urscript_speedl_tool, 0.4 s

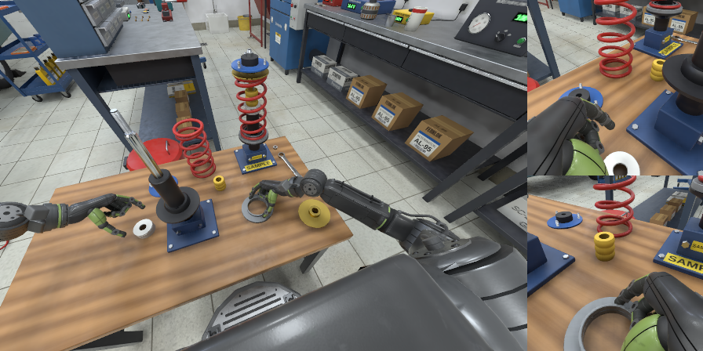R -20 562 333, -49 81 -33, -57 0 82, 50, tips 17 2 125, 16 90 126, 6 45 63, -10 41 57, -21 40 52. L -399 503 249, 57 81 -11, -18 0 -98, 52, tips 15 -1 125, 15 -93 125, 6 -44 74, -10 -40 66, -22 -39 60. Base. Camera 1205, 0 77 64, 100 0 0

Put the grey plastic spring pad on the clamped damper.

speedl(in_tool([0.047, 0.002, -0.060, 0.00, 0.00, 0.00]), a=5) # right
rq_move(162) # right
set_thumb([0.000, 0.000, 0.000]) # right
set_index([0.000, 0.000, 0.000]) # right
set_middle([0.000, 0.000, 0.000]) # right
set_ring([0.000, 0.000, 0.000]) # right
set_little([-0.001, 0.002, -0.002]) # right
speedl(in_tool([-0.001, -0.001, 0.000, 0.00, 0.00, 0.00]), a=5) # left
rq_move(117) # left
set_thumb([0.000, 0.000, 0.000]) # left
set_index([0.000, 0.000, 0.000]) # left
set_middle([0.000, 0.000, 0.000]) # left
set_ring([0.000, 0.000, 0.000]) # left
set_little([0.000, 0.000, 0.000]) # left
set_base([0.000, 0.000, 0.000])
